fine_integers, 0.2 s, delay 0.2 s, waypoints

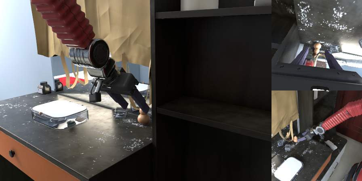R 731 89 81, 68 8 -72, -12 99 0, 74. Camera 141 -451 348, 72 65 -26, 66 -75 -3
73057,8865,8085,-1490,23776,554,7355

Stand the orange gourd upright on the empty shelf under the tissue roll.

73639,9005,7592,-1492,23779,551,7355
